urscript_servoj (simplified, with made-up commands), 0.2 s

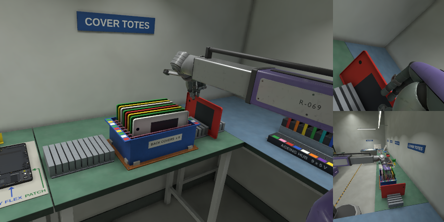R joints -3 89 206 -50 -78 73, 791 -110 210, -2 -27 -96, 40 -89 24, 13, tips 14 34 122, 23 62 123, 6 62 123, -9 31 78, -18 32 70. Torso joints 691. Base. Camera 51 597 539, 74 -55 -38, -57 -82 9
servoj([-0.0505, 1.5535, 0.206, -0.8800, -1.3689, 1.2736])
rq_move(218)
set_thumb([0.014, 0.034, 0.122])
set_index([0.023, 0.062, 0.123])
set_middle([0.006, 0.062, 0.123])
set_ring([-0.009, 0.031, 0.078])
set_little([-0.018, 0.032, 0.070])
set_torso([0.691])
set_base([0.000, 0.000, 0.0000])

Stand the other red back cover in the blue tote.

servoj([0.0091, 1.5534, 0.259, -0.8918, -1.5156, 1.3935])
rq_move(219)
set_thumb([0.015, 0.033, 0.122])
set_ring([-0.009, 0.031, 0.077])
set_little([-0.018, 0.032, 0.071])
set_base([0.000, 0.000, -0.0004])
